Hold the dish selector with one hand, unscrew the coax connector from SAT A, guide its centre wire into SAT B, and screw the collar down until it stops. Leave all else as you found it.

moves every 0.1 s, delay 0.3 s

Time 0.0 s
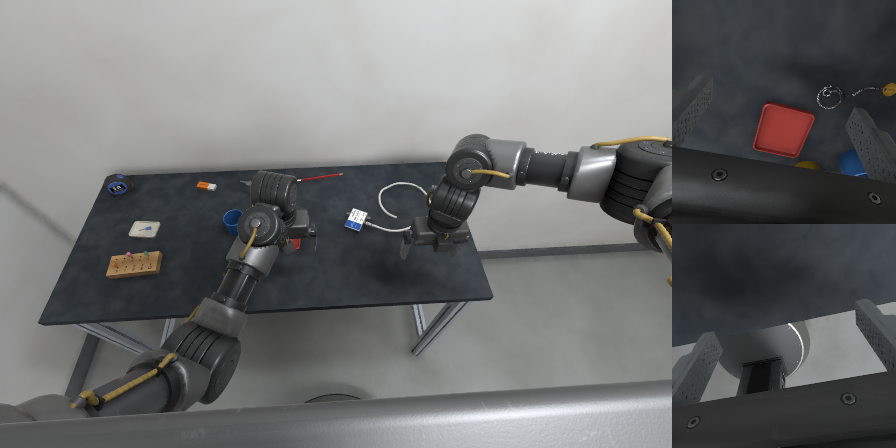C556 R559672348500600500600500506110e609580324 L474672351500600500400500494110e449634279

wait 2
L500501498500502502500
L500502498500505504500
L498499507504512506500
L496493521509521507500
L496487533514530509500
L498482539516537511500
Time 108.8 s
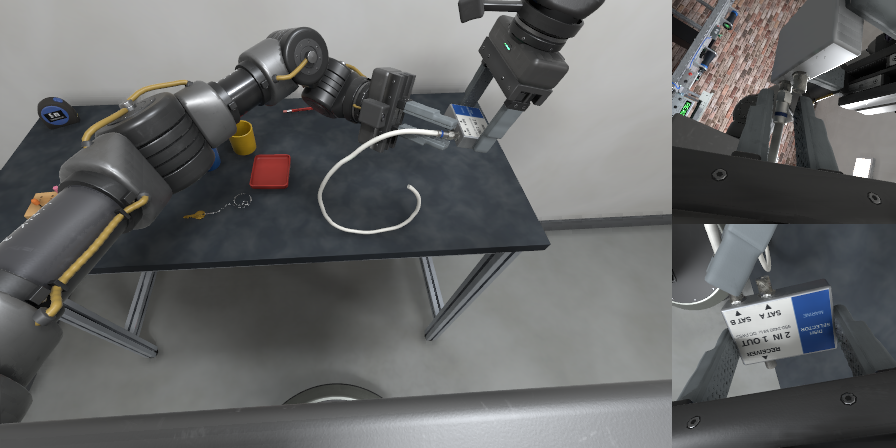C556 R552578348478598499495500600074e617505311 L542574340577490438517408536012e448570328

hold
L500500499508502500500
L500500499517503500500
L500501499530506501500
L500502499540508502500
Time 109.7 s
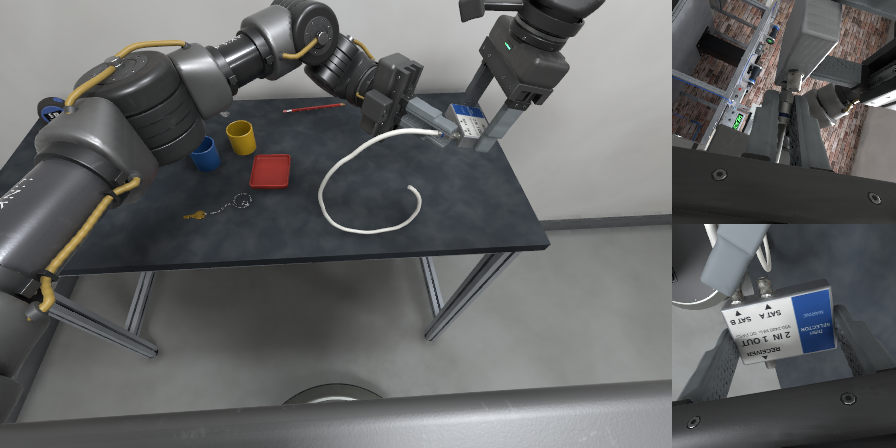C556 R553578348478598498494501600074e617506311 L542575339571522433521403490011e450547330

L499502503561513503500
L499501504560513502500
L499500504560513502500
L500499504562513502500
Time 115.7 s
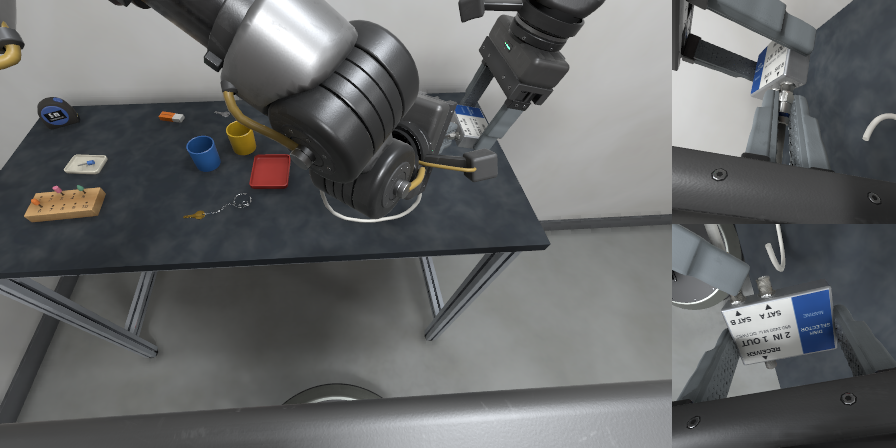C556 R553578348478598498494500600074e617505311 L542575343560539570482592464011e458503315

hold
L500499500500500499510
L500499500500500499508
hold
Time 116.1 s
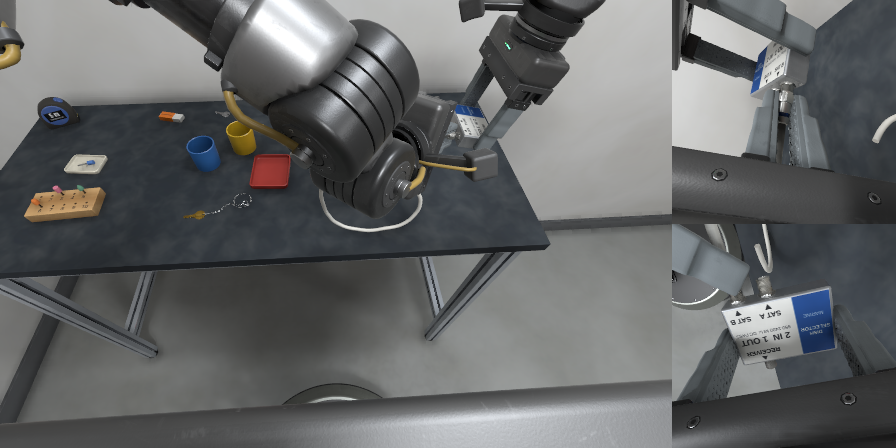C556 R553578348478598498494500600074e617505311 L542575343560539570482592464011e458503315

hold
hold
L500501499493499500500e495496499
L499502499484497499500
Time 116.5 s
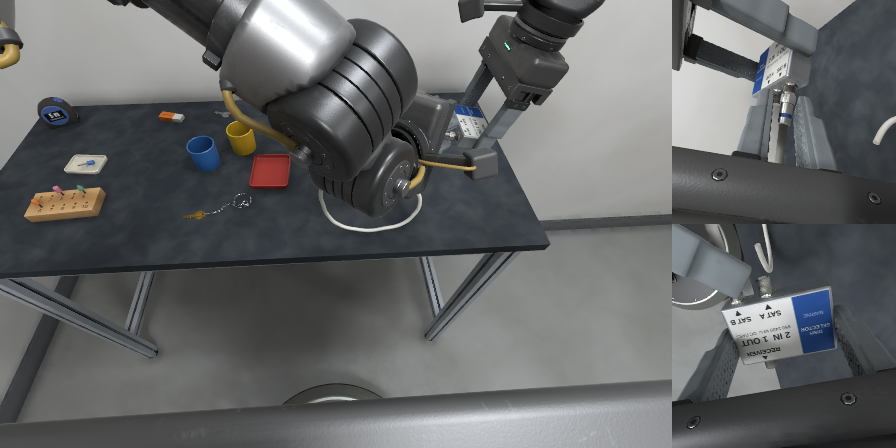C556 R552578348479598499495500600074e617505311 L542575343561539570483592464019e457503315

L498501499472494498500
L498502499461492498500
L497501498450490498500
L496501497443489497500e471515512
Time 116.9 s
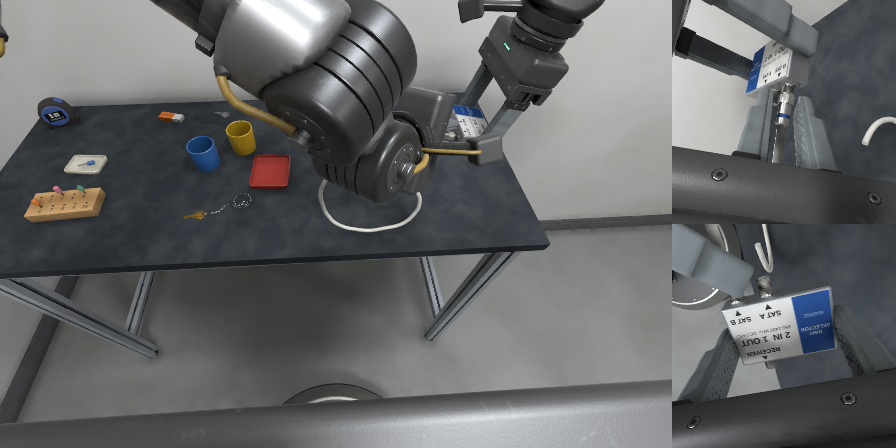C556 R552578348478598499495500600074e617506311 L542576343558551563486583446019e453502316

L497501496439488497500e479524515
L499501495438488497500
L501500495437488497500
L502500496438488497500
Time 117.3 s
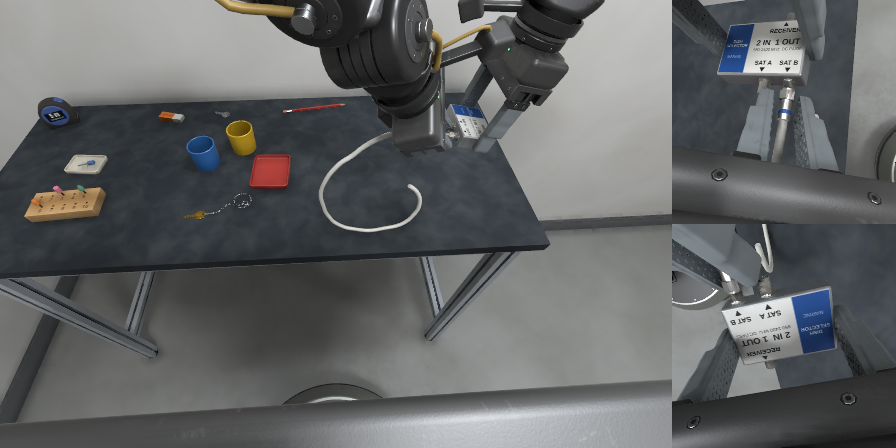C556 R552578348479598499495500600074e617506311 L541576342555581521501525403019e443507320

L503500496438488497500
L503499496438488497500
L503498496438488496500
L502497497439488497500
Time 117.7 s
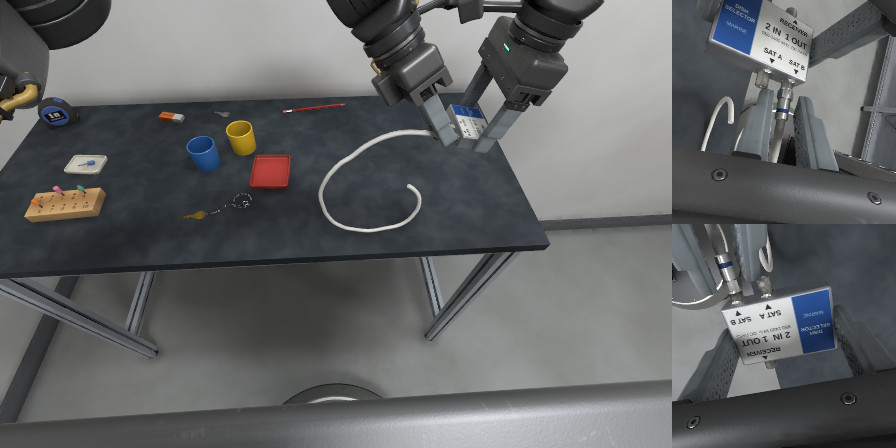C556 R552578348479598499495500600074e617505311 L541576340559575468514452413019e444520325

L501498498443489497500
L501498499449490497500
L500499499459492498500
L500498499470494499482
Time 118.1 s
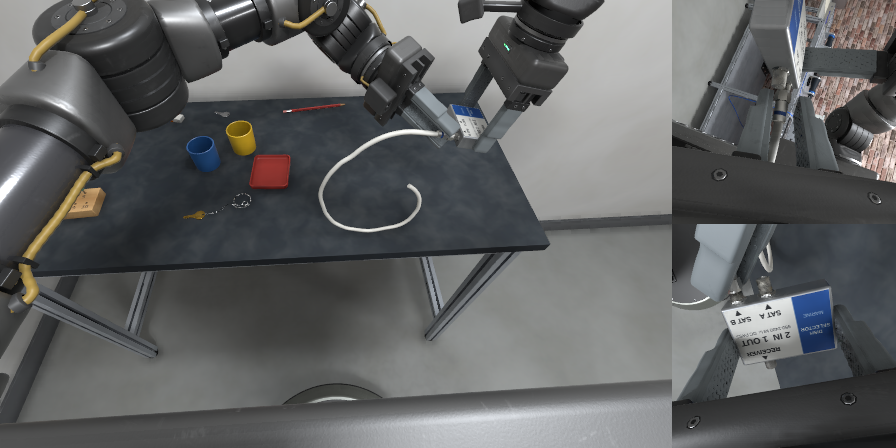C556 R552579348478598499495500600074e617506311 L542575340570528434521404481019e450544330

L500499499483497499500
hold
hold
hold
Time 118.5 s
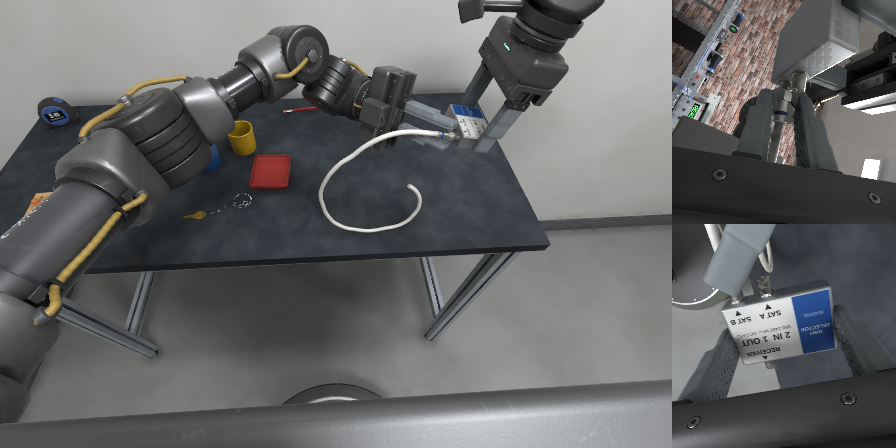C556 R552578348479598499495500600074e617506311 L542574340577492437517407533018e448567329

L500499499507501500500
L500500499516503501500
L500500499529506501500
L501502499539508501500
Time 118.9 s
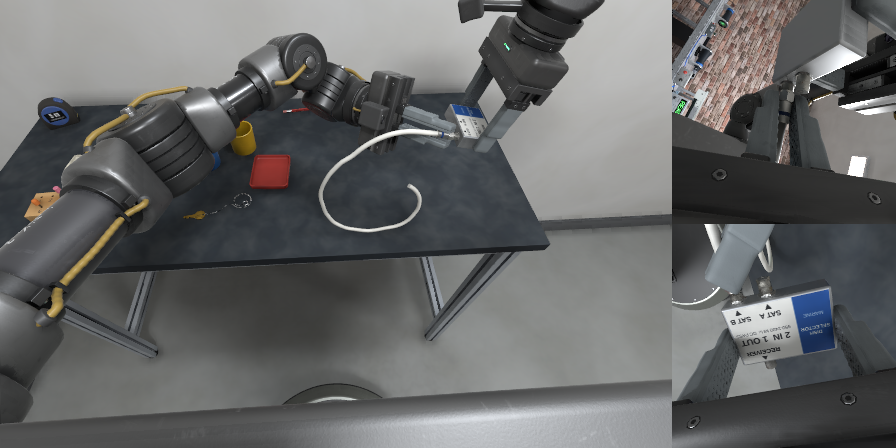C556 R552578348479598498495500600074e617506311 L542574340577491437517407534011e448569328

L501502499549510502500
L500503500556511503500
L499503501560512502500
L499503502561512502500e487442490
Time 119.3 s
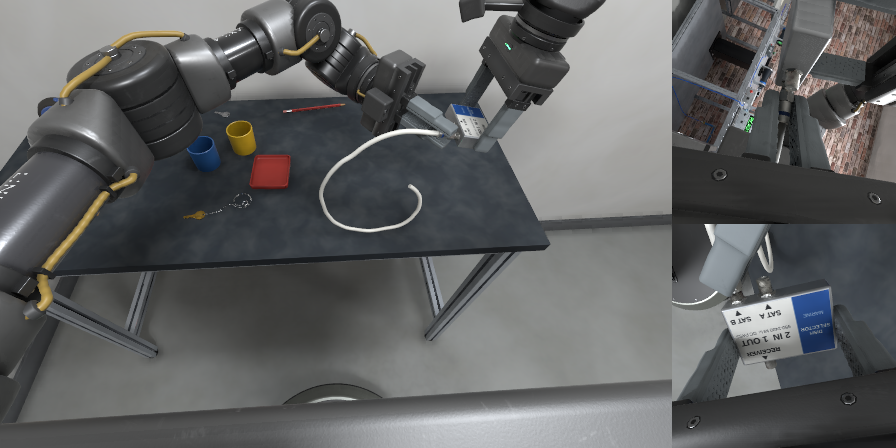C556 R553578348478598498495501600074e617506311 L542575339571520433520402492011e449554330

L499502503562512502500
L499501504561512503500
L499500504561513503500
L500499504561513503500
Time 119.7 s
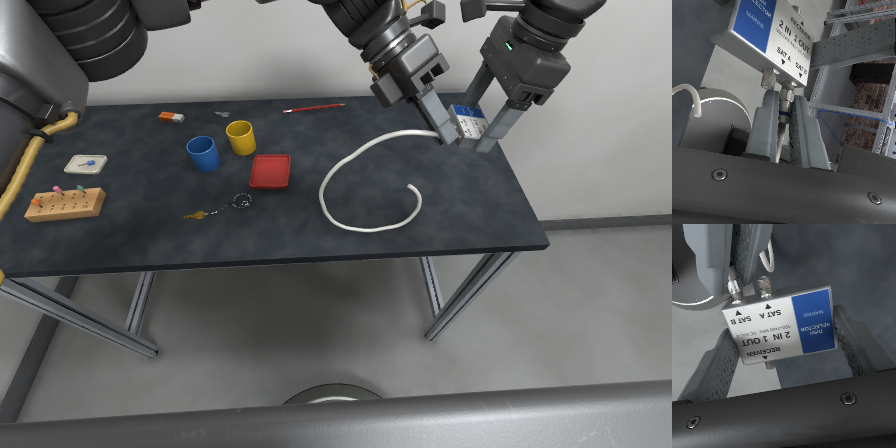C556 R553578348478597498494501600074e617506311 L542576340559574468514451414011e445523326

L500498504561513502500
L501497504559512502500
L501497503555512503500
L501496502550510503500
